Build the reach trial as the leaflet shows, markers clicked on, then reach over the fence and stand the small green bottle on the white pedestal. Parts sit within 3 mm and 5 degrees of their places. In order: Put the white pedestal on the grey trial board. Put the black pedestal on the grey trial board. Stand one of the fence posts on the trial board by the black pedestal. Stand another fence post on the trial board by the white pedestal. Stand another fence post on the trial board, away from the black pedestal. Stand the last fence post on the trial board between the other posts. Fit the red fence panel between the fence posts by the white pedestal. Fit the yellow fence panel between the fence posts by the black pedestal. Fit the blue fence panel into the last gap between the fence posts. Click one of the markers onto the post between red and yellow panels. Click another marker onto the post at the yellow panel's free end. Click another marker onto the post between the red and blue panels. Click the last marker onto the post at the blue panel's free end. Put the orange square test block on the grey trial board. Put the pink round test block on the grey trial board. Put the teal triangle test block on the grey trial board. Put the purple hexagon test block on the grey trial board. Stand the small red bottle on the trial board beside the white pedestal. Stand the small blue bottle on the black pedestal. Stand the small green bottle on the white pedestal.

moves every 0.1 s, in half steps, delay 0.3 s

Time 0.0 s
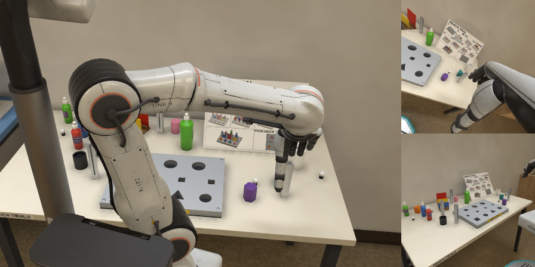C534 R559668457499600500531501595136t521485675i530648677m506649678r482650673l460647646e462577386

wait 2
Ri501500500m501500500r500485502l500497502
Ri503500500m502500500r501441491l502469509
Rm503500500r502417458l509424494
Ri502501500r503433425l510416454
Rr502472437l506449436
Rr501496469l501488453
Rr501500493l500502480
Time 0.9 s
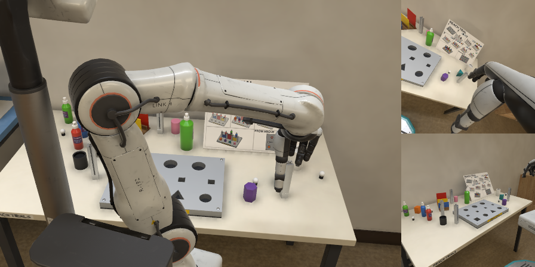C534 R559668456499600500531501595136t521485675i533648677m508649678r484570643l467584648e462577386

Ri501499500r500500497l501502492
R503502508t500506502i501494501m500494500
R510508522t500511501i500490500m500488500
R518514543t500511501i500494499m500488500
R525520562t500511500i500496498m500488500
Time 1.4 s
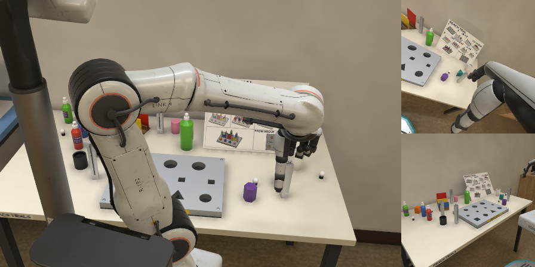C534 R559668457500600500531501595136t521484675i533644678m509649678r486557594l470555585e462577386

R531526573t500511500i500493499m500488500
R534528579t500512500i500489500m500488500
R534526582503498497500t500511500i500489500m500488500
R533526583t500511500i500488500m500490500
R533526583t500508500i500496500m500495500
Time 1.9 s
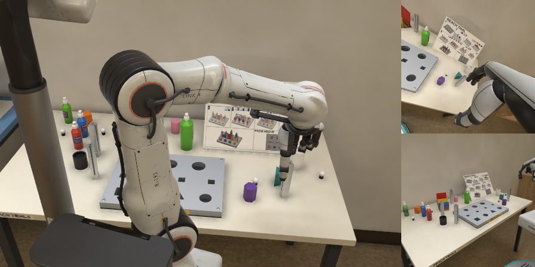C534 R566674471499600498531502595104t522504677i533630678m509628678r486557594l470556585e474574390

R533526580504500498500t500502500i500496500m500497500
R534526579t500498500i500499500m500499500
R533526580504498498500t500505500i500496500m500496500r500500499l500500499
R533526580t500502500i500498500m500499500r501500500l501500500
R533526580t500506500i500497500m500497500l500500499
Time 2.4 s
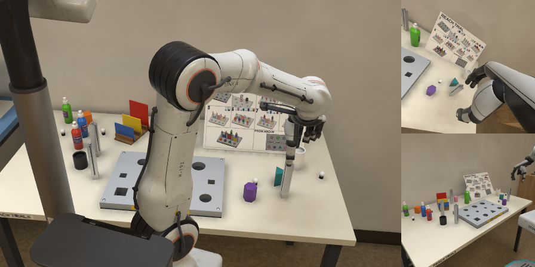C534 R575681493499600498530502595081t522515677i533618678m509617678r486557594l470556585e493575403

R533526580t500499500i501500500m500501500r500500501l500500501
R533526580
R533528580504498498500i500501500
R533528580
R533530577
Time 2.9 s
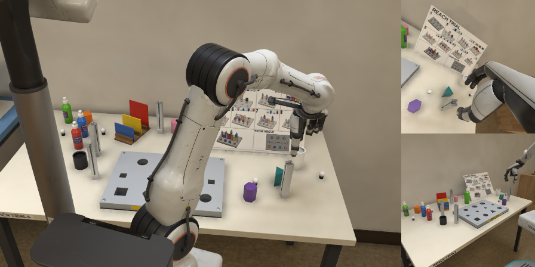C534 R584689515499600498529502596075t522519677i534615678m509614678r486557594l470555585e509581418

R533532577504500496500
R531536576
R531540576
R529542569504498498500
R525542560
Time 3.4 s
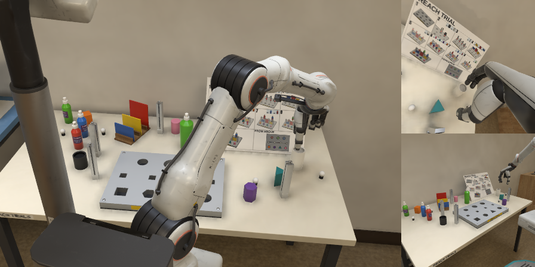C534 R594700539499600498528502596077t522517677i534616678m509615678r486557594l469556585e523596437

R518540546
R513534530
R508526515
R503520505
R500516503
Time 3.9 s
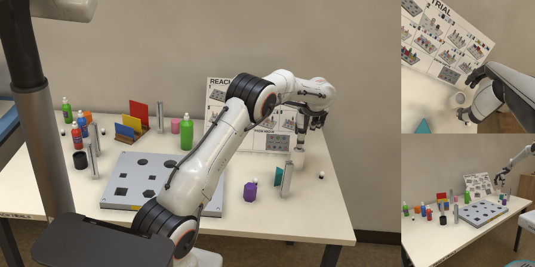C534 R600711553499600499526502596077t522517677i534616678m509615678r486557594l469556585e531610447

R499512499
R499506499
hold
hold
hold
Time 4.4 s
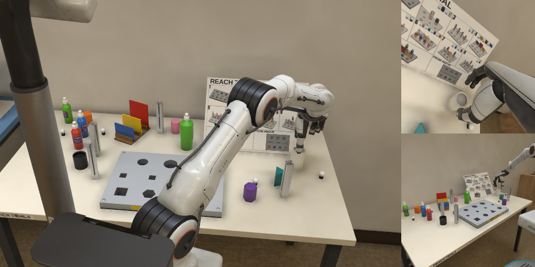C534 R601716554499600500527500596077t522517677i534616678m509615678r486557594l469556585e532614450

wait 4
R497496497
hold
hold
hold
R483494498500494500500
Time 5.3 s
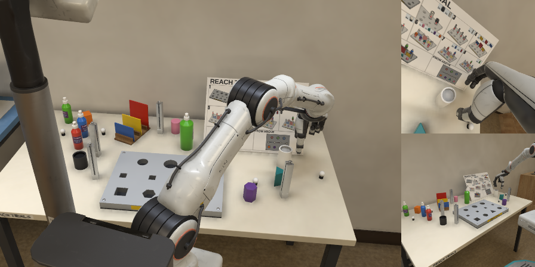C534 R601716554500600500527500596077t522517677i534616678m509615678r486557594l469556585e532613449

R464490498500488500500
R453488498500482500500
R450490499500480500500
R459494498500484500500
R472502499500488500500
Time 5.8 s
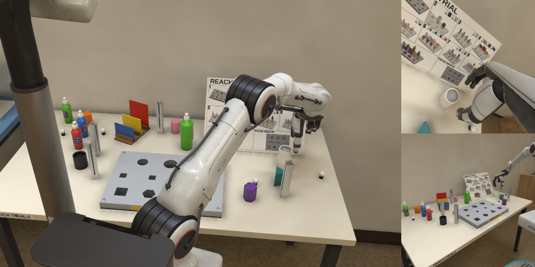C534 R596715554500600500521500598077t522517677i534616678m509615678r486557594l469556585e531611449

R486508498
R494512497
hold
hold
hold
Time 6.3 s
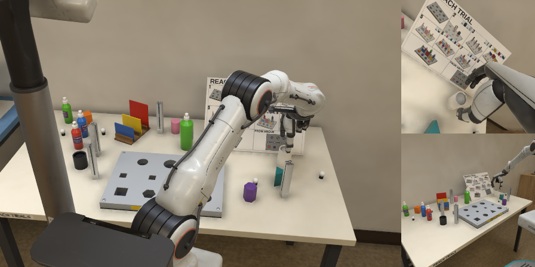C534 R588715554501600500510500600077t522517677i534616678m509615678r486557594l469556585e528609448

R500498497
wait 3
R499510499t500505500i500495500m500495500
R500524500
R500536500499500501500t500505500i500495500m500495500
R499538499t500504500i500495500m500495500
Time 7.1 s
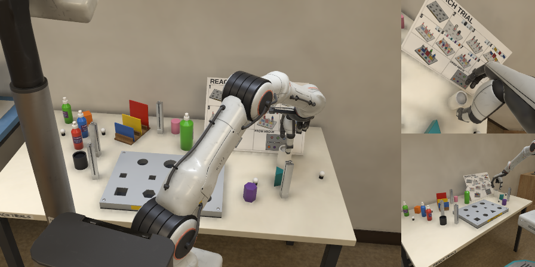C534 R588716554500600500510500600077t522517677i534616678m509615678r486557594l469556585e528609449

R499532499t500504500i500495500m500495500
R499522499t500504500i500494500m500495500
R499516499t499504500i500494500m500495500
R499510499t499504500i500494500m500495500
Rt500505500i500494500m500495500
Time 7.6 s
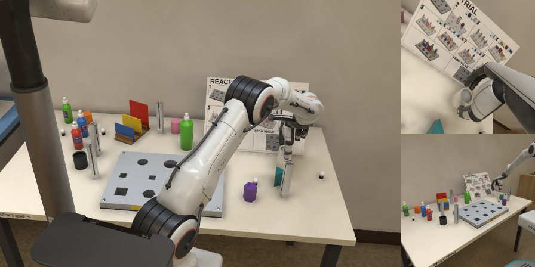C534 R588725554499600499510501600061t522524677i534607678m509607678r486557594l469556585e530613451

Rt500505500i500494500m500495500
Rt500505500i500494500m500495500
Rt500502500i500498500m500499500
Rt501514497i499493498m500495498r500501498l501500498
Rt502528493i498488496m500489495r500500496l501500496
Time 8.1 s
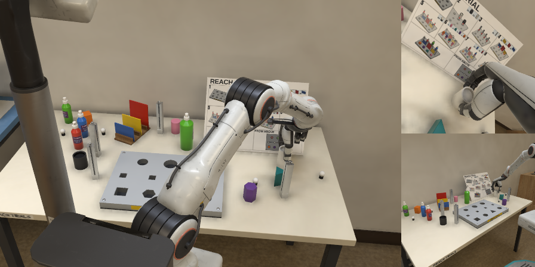C534 R588728555500600500510500600047t521530677i534598678m509599678r486557594l469556585e531614451

Rt503537489i498483495m500484494r500500496
Rt503535490i498482495r500500496l501501496
Rt503535490i498481495m499483494r500500496l501501496
Rr500500496
R499496499r500501496l500501497
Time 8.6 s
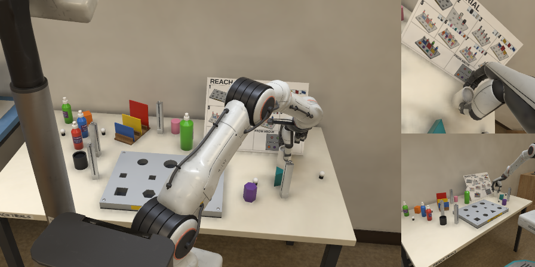C534 R588728554500600500510500600043t521533677i534597678m509598678r486557590l470556581e531614451

R499486499r500501496l500501497
R494472497
R476456497500496500500r499501497l500501497
R453448496500492500500
R427454494500482500500r499502498l500501498
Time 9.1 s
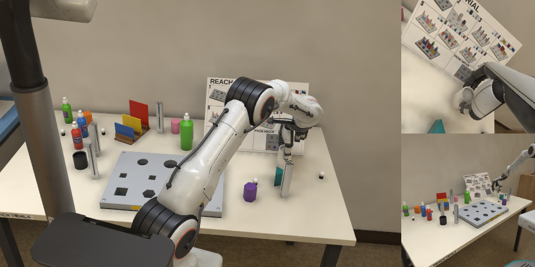C534 R588726554500600500510500600043t521533677i534596678m508597677r486557584l470558576e531614451

R408462492500474500500
R398472492499468499500r500502498l500501499
R395478492499464501500
R398486492499462501500
R396488490499462501500
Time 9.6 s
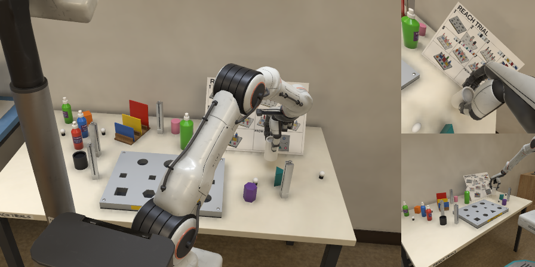C534 R568714553501600500491500600043t521533677i534596678m508597677r486560580l469559573e521602446

R393490490497464503500
R395492492497464503500
R393494493499462501500
R395494492499464501500
R396494490497464503500
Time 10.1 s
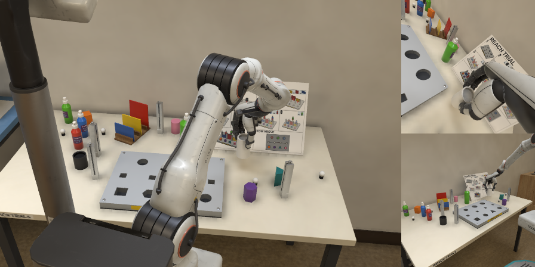C534 R543712551501600500462501592043t521533677i534596678m508597677r486560579l469560572e514597445

R395494492499462504500
R395496492500462503500
R395496492499464501500
R393498490499464501500
R395498492499464501500
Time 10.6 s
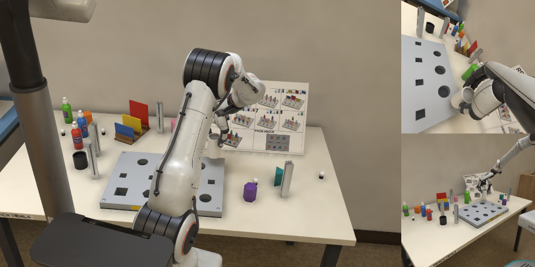C534 R515710550501600500432501574043t521533677i534596678m508597677r486560579l469560572e506594446

R399502493497468503500
R402504493497472503500
R417510493500482503500
R440514492500492503500
R466520493
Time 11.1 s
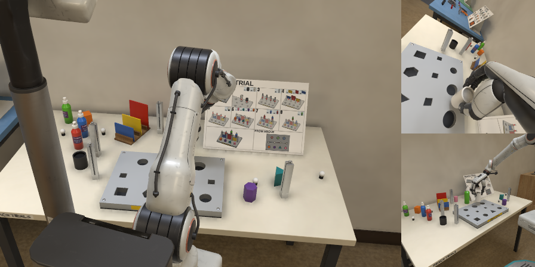C534 R487711548502600500413502549043t521533677i534596678m508597677r486560579l469560572e497594449

R486520498
R499518499
R501512499501500501500
hold
hold
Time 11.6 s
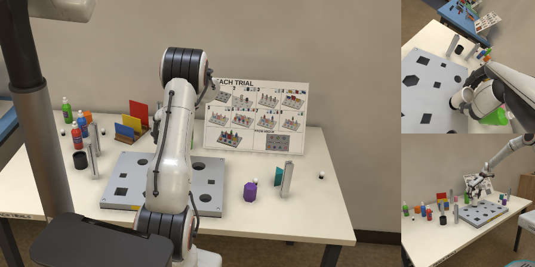C534 R475716547501600499410501543043t521533677i534596678m508597677r486560579l469560572e492595451

R500498497
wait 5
R503498497
hold
hold
hold
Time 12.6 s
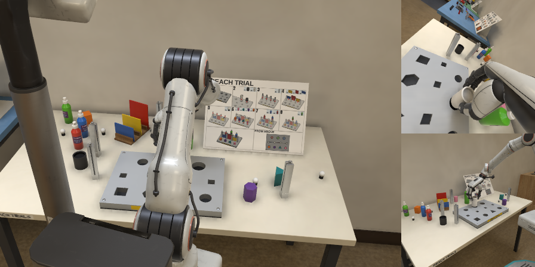C534 R475717547501600500410501543043t521533677i534596678m508597677r486560579l469560572e492596452

R504500498
R506504500
R506506500499500501500
R506506500
R504508498
R503508497
R501508499t504536490i497481495m500484495r500501500
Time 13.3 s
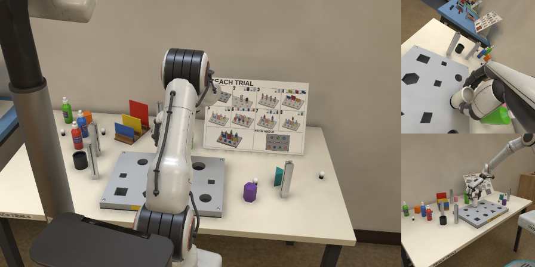C534 R476718547500600499410500543043t521533677i534596678m508597677r486560579l469560572e493596453

R501508499
R501510499
R501510499
R500510497
R501508496
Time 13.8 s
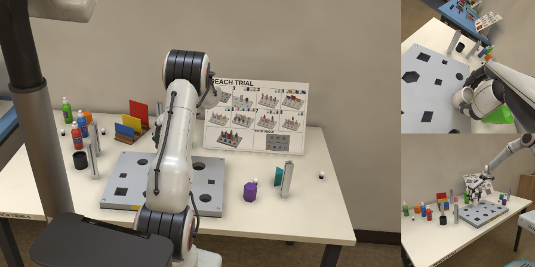C534 R477721547500600499410500543043t522533677i534597678m508597678r486561580l469560572e493598454

R503508497
R501508499
R501510499
hold
hold
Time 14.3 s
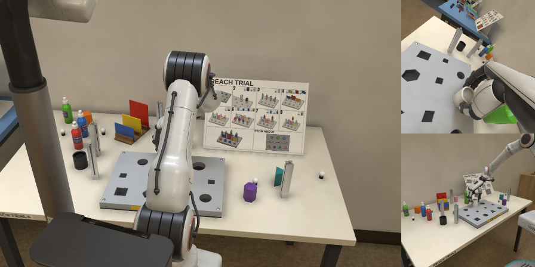C534 R477724547500600499410500543043t522533677i534597678m508597678r486561580l469560572e494599456

hold
R501502499t502523495i498487497m500489497
Rt500506499i499497499m500497499
Rt500499500i500501500m500501500
Rt500499500i500501500m500502500
Rt500499500i500502500m500502500
Rt500498500i500502500m500502500
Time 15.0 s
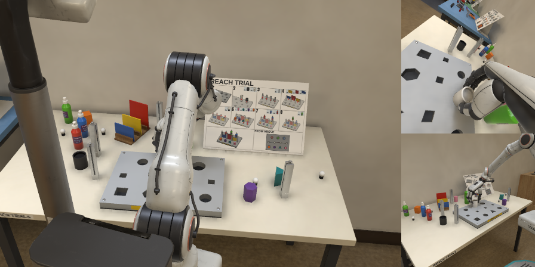C534 R476726547500600499410500543045t522532677i534598678m509598678r486561580l469560572e494600456

Rt500494500i500507500m500506500r500499502l500499502
R500496497t499490500i500512500m500511500r500498506l501497507
Rt499488500i500514500m500514500r500498505l501498505
Rm500509500r500498508l501498507
Rt500496500r500499507l501499506
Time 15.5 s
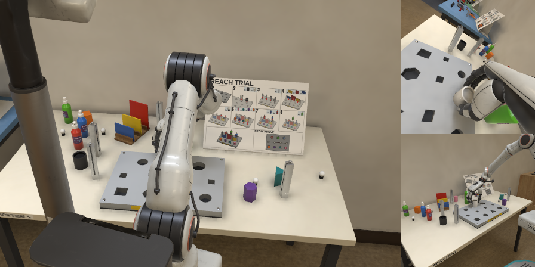C534 R477726547500600499410500543056t522527677i534604678m509604678r486560581l468559574e494600456

Rr500499507l501499505
Rr500500503
Rr500500502l500500501
hold
hold
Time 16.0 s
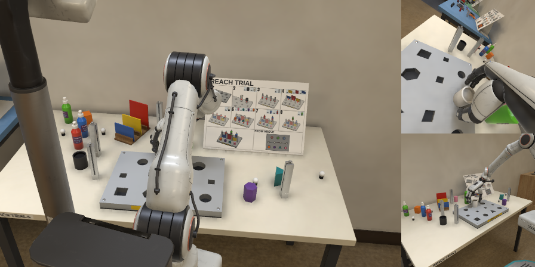C534 R477726547500600499410500543078t521517677i534616678m509615678r486557593l470556584e494600456

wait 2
R501494499
R501484499
R501472499
R500468497
R500464497
R496460496
R483456498500498500500
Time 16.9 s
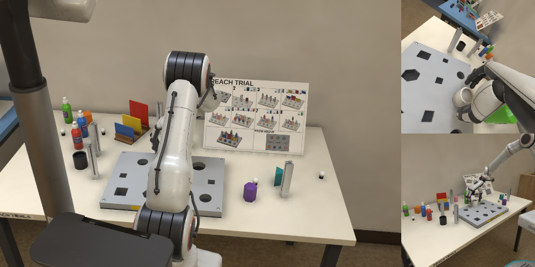C534 R477723547500600499410500543078t521517677i534616678m509615678r486557594l469556584e494598455

R452456500500492500500
R421458502499486501500
R401468503500478500500
R393482503500474500500
R391492502500474500500
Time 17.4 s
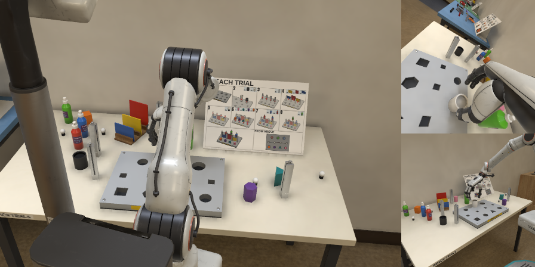C534 R472713547500600500409500541078t521517677i534616678m509615678r486557594l469556584e491595451

R391496502499474501500
R388498502500474503500
R393502503501474501500
R393504503501474501500
R391508502500474503500
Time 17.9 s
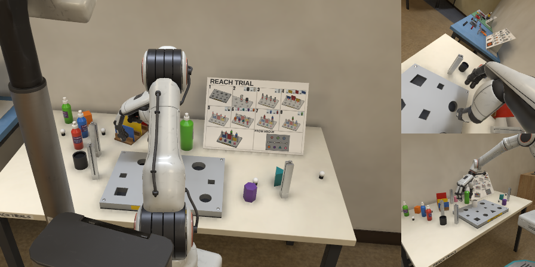C534 R443708549501600499402501519078t521517677i534616678m509615678r486557594l470556584e480598455

R391510502502474504500
R391516502503474503500
R395522503501474501500
R402528501500476503500
R424534501500484503500
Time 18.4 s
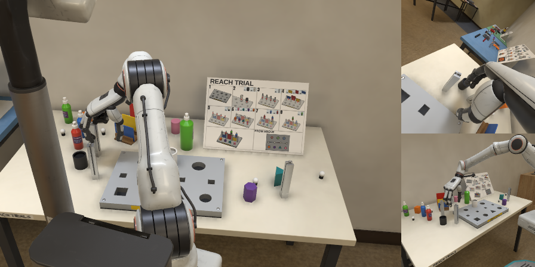C534 R413711550501600499400501494078t521517677i534616678m509615678r486557594l470556584e467609463

R448536502503492503500
R472534502
R489526501
R500518500500500503500
R501510499
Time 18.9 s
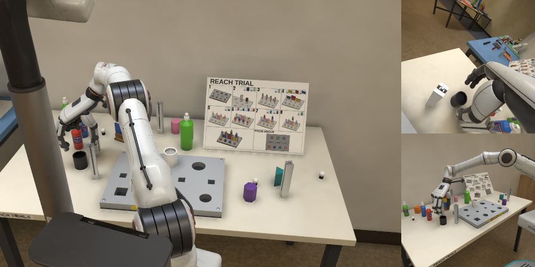C534 R390719551501600499403501476078t521517677i534616678m509615678r486557594l470556584e454626471

R501504499
hold
hold
hold
hold
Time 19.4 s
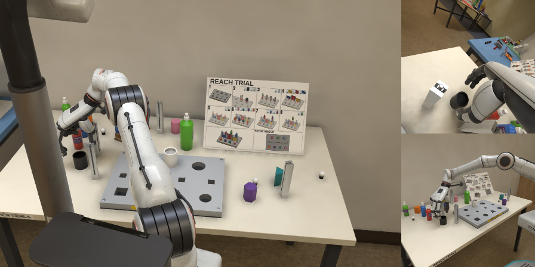C534 R388724551500600499403500475078t521517677i534616678m509615678r486557594l470556584e453630472

R503508500t500504500i500496500m500496500
R504520501503500500500t500505500i500495500m500495500
R504530501i500495500m500495500
R503530500t500504500i500494500m500495500
R501528499t500504500i500494500m500495500
R501520499t500504500i500494500m500495500
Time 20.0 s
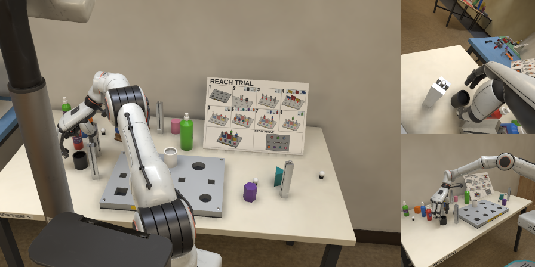C534 R388727552500600500403500475070t521520677i534612678m509611678r486557594l470556584e454631472

R500512497t500505500i500494500m500495500
R500506497t500505500i500494500m500495500
R501502499t500505500i500494500m500495500
Rt500505500i500493500m500495500
Rt500505500i500493500m500495500
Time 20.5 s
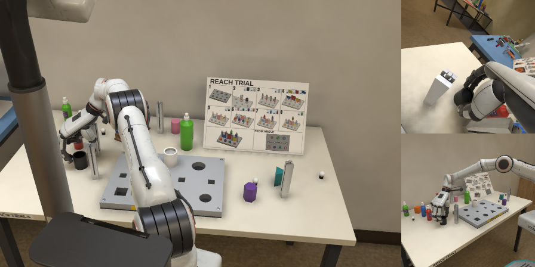C534 R388734552500600500403500475055t522527677i534602678m509603678r486557594l470556584e453634474

Rt500501500i499499500m500495500
Rt500504499i499497499m500499499
Rt501517497i499491498m500495498r500500498l501500498
Rt502530493i498485496m500489496r500500496l501500496
Rt503538489i497480494m500484494r500500496
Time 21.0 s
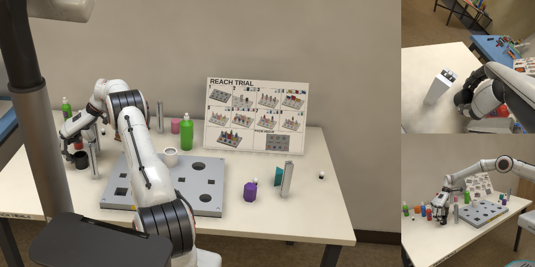C534 R388734552500600500403500475046t521529677i534597679m509597679r486557594l469556584e453634474

Rr500500496l501501496
Ri497479494m499483494r500500496l501501496
R501494496r499500496
R501484496t504536489r499501496l500501497
R503468497500502500500r500501496l500501497
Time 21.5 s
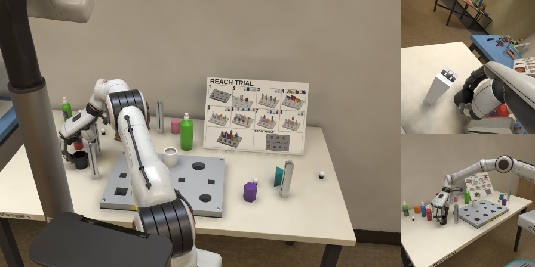C534 R389734552500600500403500475043t521533677i534596678m509597678r486557588l470557579e453634474

R511444497500504500500
R524424497500508500500r500501497l500501497
R547412496500514500500
R569416492500522500500r499502498
R586430491499528499500
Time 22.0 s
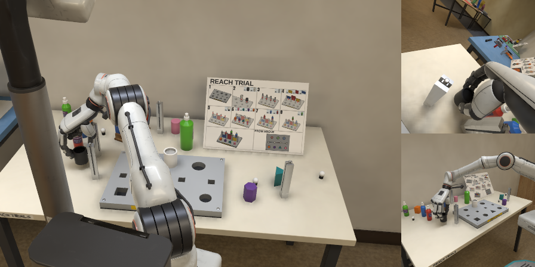C534 R390726552500600501403500477042t521533677i534596678m508597678r486558583l470558574e454630472

R597442490497532500500
R604458491497532500500r500502499
R608466490499532499500
R608472490500532497500
R611478490500532497500
